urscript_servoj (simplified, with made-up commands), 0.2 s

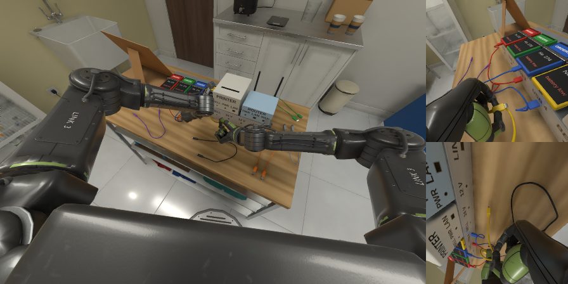R joints 72 32 -103 111 17 -42 -112, 505 35 132, 71 70 0, 0 1 -100, 0, tips 18 38 108, 19 51 108, 7 45 63, -10 43 55, -22 42 51. L joints 87 21 -115 87 52 -85 159, 574 158 73, 34 -12 -93, -27 -96 2, 1, tips 17 -34 106, 19 -56 108, 6 -45 63, -10 -42 56, -22 -41 51. Torso joints 468. Base. Head 7 57. Camera 94 8 603, 54 7 -84, 12 -99 0
right: servoj([1.2614, 0.5571, -1.7898, 1.9450, 0.3048, -0.7254, -1.9560])
right: rq_move(255)
right: set_thumb([0.018, 0.038, 0.108])
right: set_index([0.019, 0.051, 0.108])
right: set_middle([0.007, 0.045, 0.063])
right: set_ring([-0.010, 0.043, 0.055])
right: set_little([-0.022, 0.042, 0.051])
left: servoj([1.5199, 0.3725, -1.9997, 1.5204, 0.9097, -1.4898, 2.7680])
left: rq_move(252)
left: set_thumb([0.017, -0.034, 0.106])
left: set_index([0.019, -0.056, 0.108])
left: set_middle([0.006, -0.045, 0.063])
left: set_ring([-0.010, -0.042, 0.056])
left: set_little([-0.022, -0.041, 0.051])
set_torso([0.468])
set_base([0.000, 0.000, 0.0000])
set_head([0.1217, 0.9914])

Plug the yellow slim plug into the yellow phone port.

right: servoj([1.2579, 0.5569, -1.7887, 1.9506, 0.2998, -0.7313, -1.9528])
right: rq_move(254)
right: set_thumb([0.019, 0.051, 0.100])
right: set_index([0.022, 0.039, 0.100])
right: set_ring([-0.010, 0.043, 0.056])
left: servoj([1.5196, 0.3720, -1.9997, 1.5187, 0.9102, -1.4894, 2.7669])
left: rq_move(255)
left: set_thumb([0.020, -0.055, 0.093])
left: set_index([0.023, -0.037, 0.094])
left: set_little([-0.021, -0.041, 0.051])
set_base([0.000, 0.000, 0.0001])
